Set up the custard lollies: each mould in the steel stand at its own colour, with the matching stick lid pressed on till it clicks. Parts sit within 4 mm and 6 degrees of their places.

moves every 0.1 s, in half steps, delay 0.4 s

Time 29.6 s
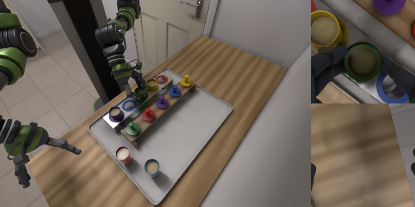C554 R416618280516594469419494442126t500425646i512574647m488574647e371571371 L477618355544589492482501402043t500531646i512471647m488470647e462581462

L519428395500520500500
L522442383500522500500
L524458377498526498500
L524468375498528498500
L524480373498528500500
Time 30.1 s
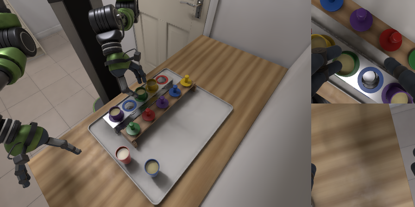C554 R416618280516594469419494442126t500425646i512574647m488574647e371571371 L479602343543589489474501404057t500538646i512463647m488464647e462581451

L524488371498528500500
L526500371498526500500
L526512371498526500500
L524526375498526500500
L522540381498524500500
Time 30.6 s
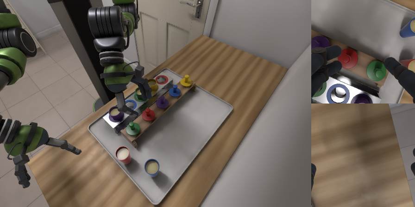C554 R416618280516594469419494442126t500425646i512574647m488574647e371572371 L484595317541589481457501410057t500538646i512463647m488464647e463577427

L521560395496522500500
L518574411496518500500
L513576441498512500500
L506566468
L502544490
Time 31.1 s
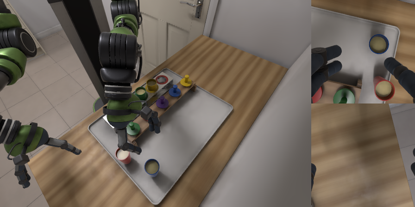C554 R416618280516594469419494442126t500425646i512574647m488574647e371572371 L489601288537589473440501420057t500538646i512463647m488464647e468564402

L500522500498502500500
hold
hold
hold
hold
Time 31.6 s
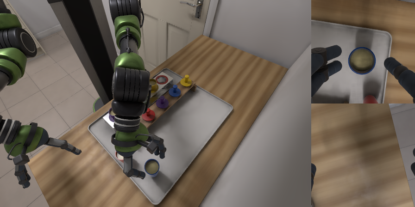C554 R416618280516594469419494442126t500425646i512574647m488574647e371572371 L491613279536589471436501423057t500538646i512463647m488464647e470558395

hold
L500514504
L500528504
L500540504
L500544502
L500540502
L498532502
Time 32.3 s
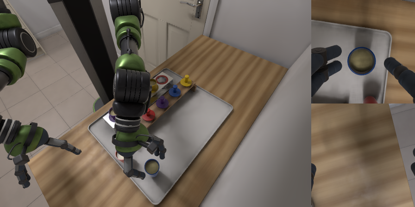C554 R416618280516594469419494442126t500425646i512574647m488574647e371572371 L491614279535589470435500424057t500538646i512463647m488464647e470559395

L500520504
hold
hold
hold
hold
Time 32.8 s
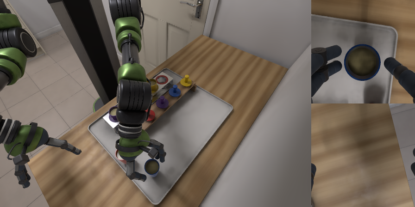C554 R416618280516594469419494442126t500425646i512574647m488574647e371572371 L491623279535589470435500424057t500538646i512463647m488464647e470557394

Lt500496500i500504500m500504500
Lt500495500i500505500m500505500
Lt500495500i500505500m500505500
Lt500495500i500505500m500505500
Lt500495500i500505500m500505500
Lt500495500i500505500m500505500
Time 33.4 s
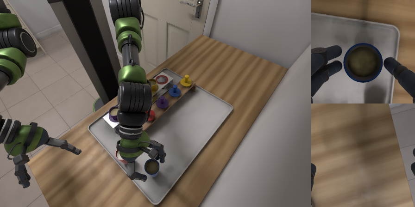C554 R416618280516594469419494442126t500425646i512574647m488574647e371572371 L491624279535589470435500424052t500535646i512466647m488466647e471557394

Lt500495500i500505500m500505500
Lt500495500i500505500m500505500
Lt500500499i500505500m500501500
Lt500497499i500502499m500502499
Lt500492498i500504499m500505499
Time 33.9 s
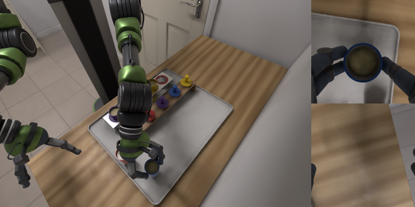C554 R416618280516594469419494442126t500425646i512574647m488574647e371572371 L491624279535589470435500424040t500529646i512472647m488472647e471557394

Lt500488497i500506498m500507498
L500494502i500507498
L498478502i500508498m500508498
L498456504m500509498
L495428514500508500500
L491404526500518500500
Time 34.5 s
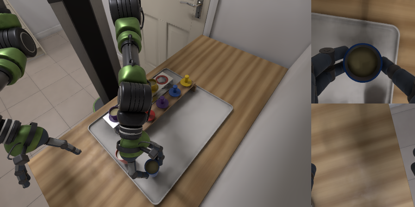C554 R416618280516594469419494442126t500425646i512574647m488574647e371572371 L491624279535589470435500424036t500527645i512474647m488473647e471557394

L484394547500530500500
L479398565500540500500
L474416581502546500500
L472432587502548500500
L468448592502548502500
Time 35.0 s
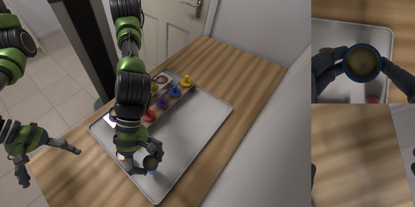C554 R416618280516594469419494442126t500425646i512574647m488574647e371572371 L490612281533589468431500428036t500526645i512474647m488473647e470562399

L468460592502548502500
L468470592502548502500
L466478592502548500500
L469486594502546500500
L467492594502546500500
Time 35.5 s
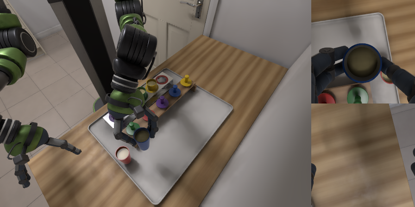C554 R416618280516594469419494442126t500425646i512574647m488574647e371572371 L485597296523589460413500450036t500526645i512474647m488473647e471568409

L467500594502548502500
L467506596502548502500
L465516600502548502500
L463528602502546500500
L463548600502546500500
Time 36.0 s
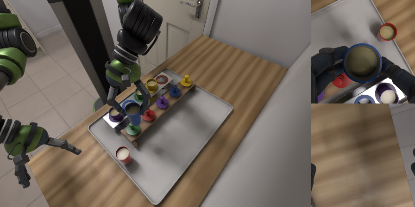C554 R416618280516594469419494442126t500425646i512574647m488574647e371572371 L477593316508589455401501485036t500526645i512474647m488473647e470575423

L466564592502542500500
L475568569502532502500
L484562545
L491542522
L496522510500504500500
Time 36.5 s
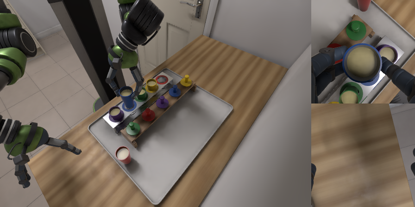C554 R416618280516594469419494442126t500425646i512574647m488574647e371572371 L469598336493590456402501518036t500526645i512474647m488473647e467579437

L498508504500502500500
hold
hold
hold
L500514502500500498500
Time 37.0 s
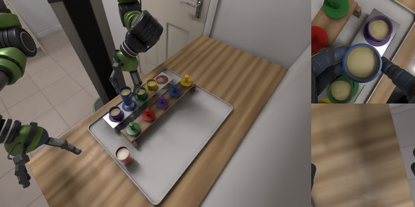C554 R416618280516594469419494442126t500425646i512574647m488574647e371571371 L466608343487590458404500529036t500526645i512474647m488473647e466580442

L500530502498500496500
L498548502
L498554502496500496500
L500550502
L500542504
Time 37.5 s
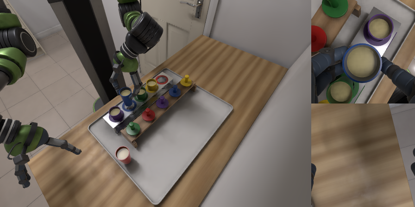C554 R416618280516594469419494442126t500425646i512574647m488574647e371571371 L466611343488590458404501529036t500526645i512474647m488473647e466580443

L500532502
L500524502
L500516502
hold
hold
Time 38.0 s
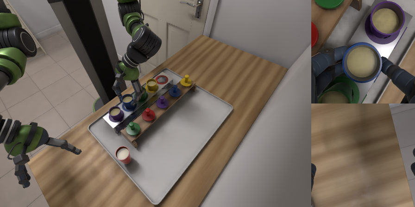C554 R416618280516594469419494442126t500425646i512574647m488574647e371571371 L466621343489589456404503529036t500526645i512474647m488473647e465581445

hold
L500498502t500496499i500504499m500505499
L500496502t500501500i500501500m500501500
L500492502t500501500i500498500m500498500
L500486502t500502500i500497500m500497500
L498470500t500503500i500496500m500496500
L500450496500498500500t500508500i500492500m500492500
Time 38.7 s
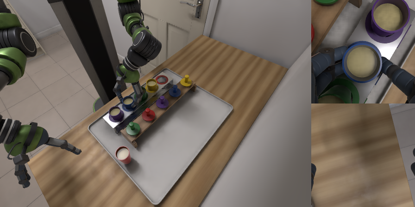C554 R416618280516594469419494442126t500425646i512574647m488574647e371571371 L466622343489589456404503529036t500527645i512473647m488473647e465581445

L499432476500492500500t500509500i500492500m500492500
L499422448500482500500i500494500m500494500
L500430416500472502500
L501442390500462502500
L500460378500458502500
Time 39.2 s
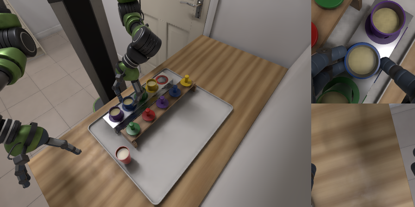C554 R416618280516594469419494442126t500425646i512574647m488574647e371571371 L466618343489589456404503529046t500531645i512469647m488469647e465581445

L500476374500454502500
L498490372500454502500
L498502370498454502500
L500518372498456502500
L500532380498462502500
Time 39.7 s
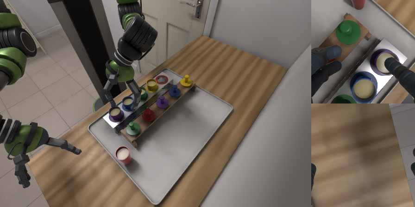C554 R416618280516594469419494442126t500425646i512574647m488574647e371571371 L467606326498590456400502509058t500538645i512463647m488463647e467578431

L501542408498472500500
L501546440498482500500
L501534472
hold
hold
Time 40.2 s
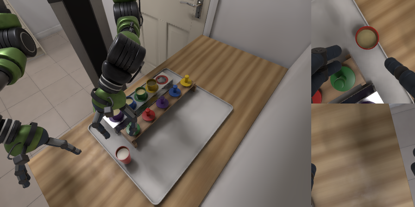C554 R416618280516594469419494442126t500425646i512574647m488574647e371572371 L467608296511590458403500476058t500538645i512463647m488463647e467568408

L502500502
hold
hold
L500514502
L500528502
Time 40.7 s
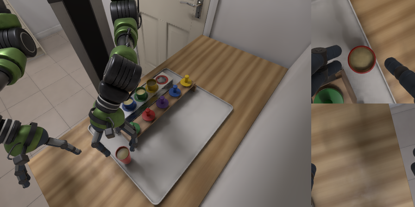C554 R416618280516594469419494442126t500425646i512574647m488574647e371572371 L467613291513590458405500470058t500538645i512463647m488463647e467567406

L500542502
L500544502
L500542502
L500534502
hold
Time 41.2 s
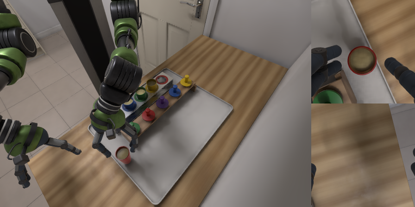C554 R416618280516594469419494442126t500425646i512574647m488574647e371572371 L467616291513590458404500470058t500538645i512463647m488463647e467567406

hold
L500502504
L500500504
hold
hold
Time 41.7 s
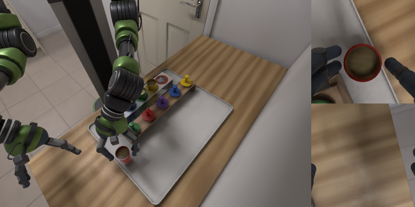C554 R416618280516594469419494442126t500425646i512574647m488574647e371572371 L467623290513590458404500470058t500538645i512463647m488463647e467566405

Lt500495500i500505500m500505500
hold
Lt500495500i500505500m500505500
Lt500495500i500505500m500505500
Lt500495500i500505500m500505500
Li500506500m500505500
Lt500495500i500506500m500506500
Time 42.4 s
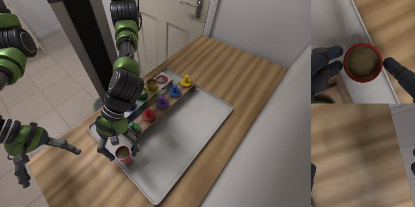C554 R416618280516594469419494442126t500425646i512574647m488574647e371572371 L467624290513590458404500470051t500534645i512467647m488467647e467566405

Lt500496500i500506500m500505500
Lt500501500i500501500m500502500
Lt500497499i500503499m500503499
Lt500492498i500506498m500505498
Lt500489497i500508498m500507498
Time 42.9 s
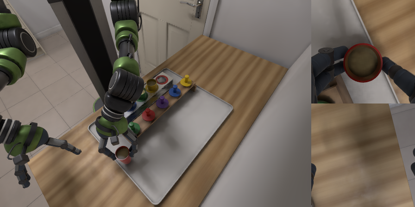C554 R416618280516594469419494442126t500425646i512574647m488574647e371572371 L467624290513590458404500470038t500529645i512474647m488473647e467566405

L500488502i500507498
L500468502i500508498m500507498
L502440508m500508498
L507412518
L512396535
L521388557500498500500
L530394581
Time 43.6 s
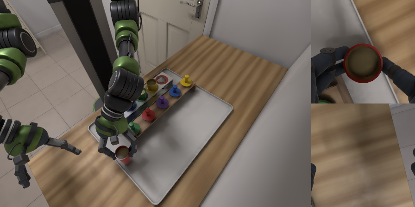C554 R416618280516594469419494442126t500425646i512574647m488574647e371572371 L467621290513590458404500470036t500527645i512475647m488474646e467567406

L537406596502496500500
L541420610502496500500
L546434620502496500500
L548448626502496500500
L548458630502496500500
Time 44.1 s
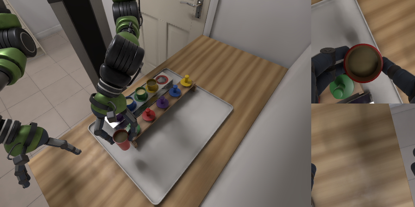C554 R416618280516594469419494442126t500425646i512574647m488574647e371572371 L471601300513590458405500470036t500527645i512475647m488474646e468571414

L549468632502496500500
L551478634502496500500
L551488634502494500500
L551496636
L549506634502496500500
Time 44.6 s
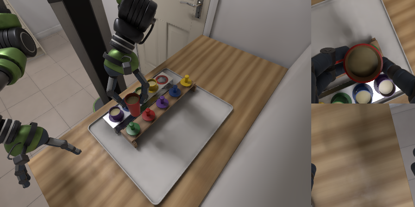C554 R416618280516594469419494442126t500425646i512574647m488574647e371572371 L480588325515590459406500467036t500527645i512475647m488474646e469577430

L549518634502496500500
L548532630502496500500
L546544628502496502500
L542562616
L537582600502496500500
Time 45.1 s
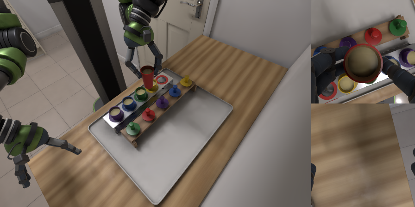C554 R416618280516594469419494442126t500425646i512574647m488574647e371571371 L490587349516590459407500465036t500527645i512475647m488474646e466581446

L526588575
L516582549
L507560526
L503534512
hold
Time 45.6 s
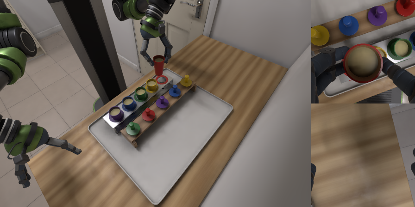C554 R416617280516594469419494442126t500425646i512574647m488574647e371571371 L500599376516591461407500462036t500527645i512475647m488474646e453580465

hold
hold
hold
L500514502
L500530502498500498500
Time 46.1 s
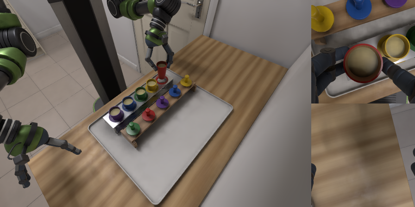C554 R416618280516594469419494442126t500425646i512574647m488574647e371571371 L501608380516591461408500462036t500527645i512475647m488474646e450580468

L500548502
L498554502500500496500
L498552502
L498544502500500498500
L498532504
L500524502
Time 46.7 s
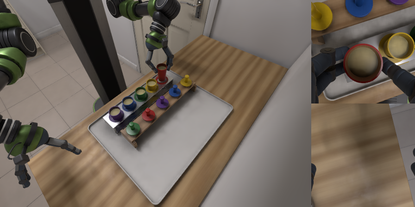C554 R416618280516594469419494442126t500425646i512574647m488574647e371571371 L501613380517590461408501462036t500527645i512475647m488474646e449579469

L500514502
hold
hold
hold
Lt500496499i500504499m500504499
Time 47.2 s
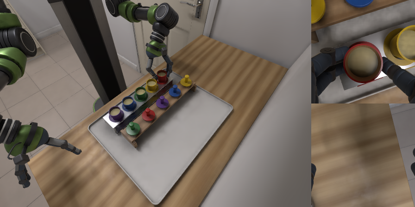C554 R416618280516594469419494442126t500425646i512574647m488574647e371571371 L501622380518590461408502462036t500527645i512475647m488474646e448579471

L500498502t500501500i500501500m500501500
L500494502t500501500i500498500m500498500
L500486502t500502500i500497500m500497500
L498470502t500503500i500496500m500496500
L500452498500498500500t500508500i500491500m500492500
L507428486500490502500t500509501i500491500m500492500
L516412467502478502500t500506501
L531414442504468504500
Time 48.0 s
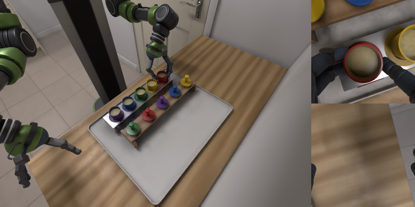C554 R416618280516594469419494442126t500425646i512574647m488574647e371571371 L501622380518590461408502461040t500529645i512473647m488472647e448579471

L542432420504462506500
L551462403504460506500m500499500
L551488401502462506500
L542514420502470504500
L528528449500480502500
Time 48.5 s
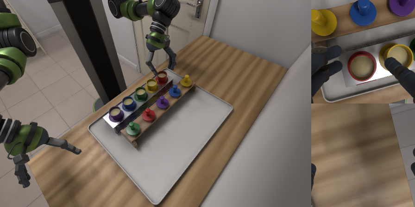C554 R416617280516594469419494442126t500425646i512574647m488574647e371571371 L505607374522591465413501450058t500538646i512463647m488464647e456581463

L513524475
L506514492
hold
hold
hold
